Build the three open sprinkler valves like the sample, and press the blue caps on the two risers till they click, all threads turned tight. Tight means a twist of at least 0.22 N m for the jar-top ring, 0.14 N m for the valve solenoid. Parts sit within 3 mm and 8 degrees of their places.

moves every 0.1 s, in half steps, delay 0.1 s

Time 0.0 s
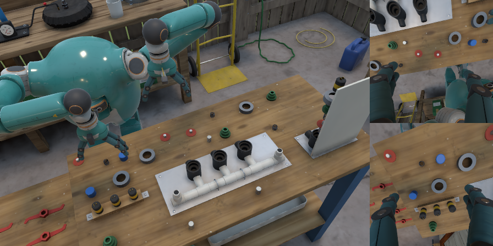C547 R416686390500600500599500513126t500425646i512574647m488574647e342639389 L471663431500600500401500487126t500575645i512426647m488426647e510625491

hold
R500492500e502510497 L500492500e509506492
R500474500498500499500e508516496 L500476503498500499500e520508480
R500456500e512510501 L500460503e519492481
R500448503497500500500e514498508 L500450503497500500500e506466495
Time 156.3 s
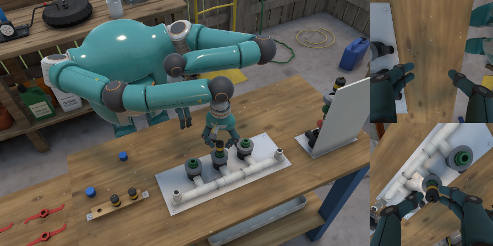C547 R513689396500600500405500530031t500476645i512524646m488523646e439638405 L480692431500600500467500595067t500543645i512458647m488458647e552640453

hold
hold
R501502502t500504500i500497500m500496500
Rt500505500i500496500
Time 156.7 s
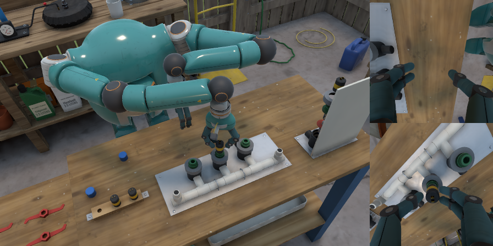C547 R513689396500600500404500529031t500476645i512524646m488523646e439638405 L480692431500600500467500595067t500543645i512458647m488458647e552639453

R500502500m500496500
R499502498500508500500t500505500i500496500m500496500
R499500498500548500500t500505500i500496500m500496500
R499500498500592500500t500499500m500496500
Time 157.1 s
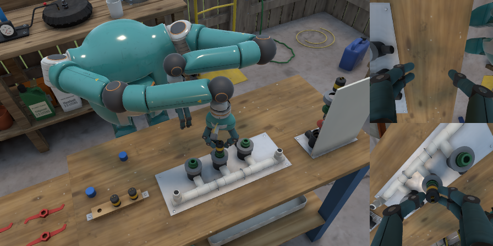C547 R513689396500600500407500536022t500481646i512520646m488519646e439639405 L480692431500600500467500595067t500543645i512458647m488458647e552639453

R499500498500614500500t500506497i500497499m500495498
R499500498500618500500t500519492i500488496m500486495e497496499
R499502498500618500500t500530484i500479491m500478490
R497500499500618500500t500531483i500477490m500476489
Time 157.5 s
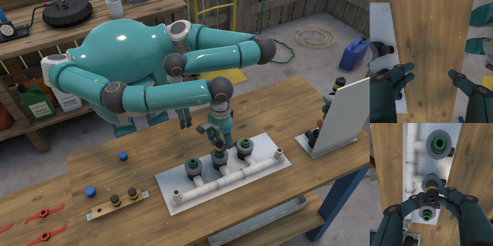C547 R512689396500600500464500593018t500483645i512518646m488517646e439639405 L480692430500600500467500595067t500543645i512458647m488458647e552639453

R498500501502618499500t500531482i500476489m500475488
R498498501502618499500t500530483m500475489e496496498
R497498502500618500500
R498498504500616500500
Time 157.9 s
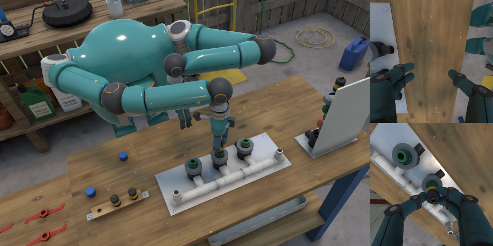C547 R512689396500600500549500587016t500484644i512517646m488517646e438638404 L480692430500600500467500595067t500543645i512458647m488458647e551639453

R499498503502618499500
R499498503502618499500e498494497
R499498503500616500500
R501498504500616500500
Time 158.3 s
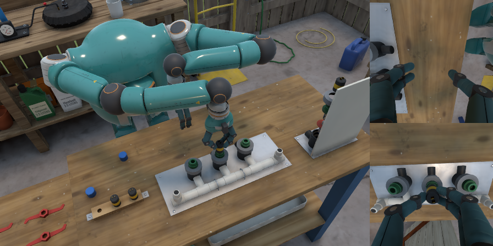C547 R511690396500600500598500518016t500484644i512517646m488517646e437638403 L480692430500600500467500595067t500543645i512458647m488458647e552639453

R501498504500618500500
R502498503502618499500e501496502
R502500503500618500500
R502498503500618500500
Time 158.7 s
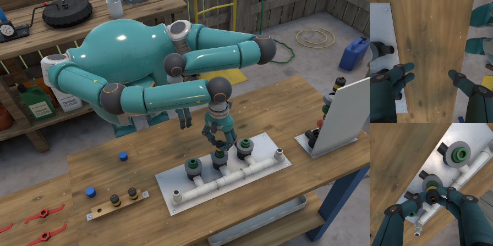C547 R511690397500600500577500436016t500484644i512517646m488517646e438638404 L480692430500600500467500595067t500543645i512458647m488458647e552639453

R503498501500618500500
R503500501502618499500e501494502
R503498501502618499500
R503498501500618500500
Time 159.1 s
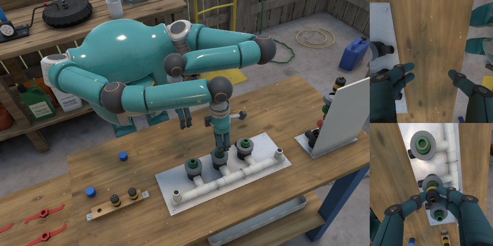C547 R512690397500600500499500400016t500484644i512517646m488517646e438638404 L480692431500600500467500595067t500543645i512458647m488458647e552639453

R502500499500618500500
R502500499500618500500
R502498499500618500500e501494504
R502498499500608500500
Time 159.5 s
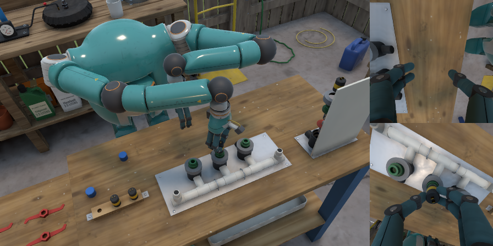C547 R513690397500600500422500437016t500484644i512517646m488517646e439638405 L480692431500600500467500595067t500543645i512458647m488458647e552639453

R500498500500568500500
R500498500500526500500
hold
hold
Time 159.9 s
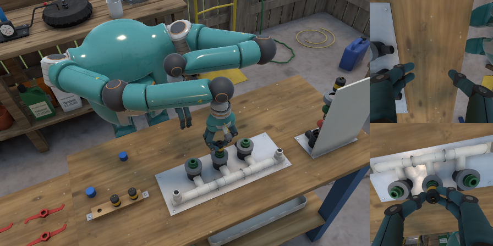C547 R513690396500600500403500475016t500484644i512517646m488517646e439638405 L480692430500600500467500595067t500543645i512458647m488458647e552639453

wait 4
R499496503
hold
hold
Rt500516493i500487495m500487495
Rt500499500i500499500m500499500
R501494502t500498500i500501500m500501500
